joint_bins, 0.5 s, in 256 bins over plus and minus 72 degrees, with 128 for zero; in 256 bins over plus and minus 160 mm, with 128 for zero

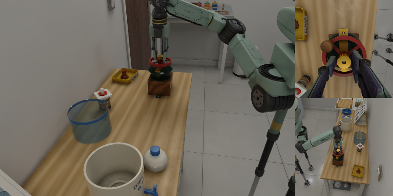R joints 75 113 -68 82 -68 113 113, 665 -249 195, 0 0 -100, -99 12 0, 35. Torso joints 538. Base. Camera 573 771 623, 13 -83 -55, -99 -13 -5

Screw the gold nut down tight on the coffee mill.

127 128 128 127 128 129 21 75 128 128 128 128
